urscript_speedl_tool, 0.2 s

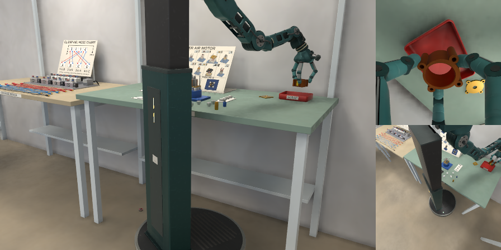R 595 213 1670, 0 100 0, -100 0 7, 58, tips 0 -39 152, 32 18 152, -31 18 152. Base. Camera 1166, 0 26 96, 100 0 0

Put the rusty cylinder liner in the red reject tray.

speedl(in_tool([-0.009, 0.012, 0.025, 0.00, 0.00, 0.00]), a=5)
rq_move(181)
set_thumb([0.000, 0.000, 0.000])
set_index([0.000, 0.000, 0.000])
set_middle([0.000, 0.000, 0.000])
set_base([0.000, 0.000, 0.00])
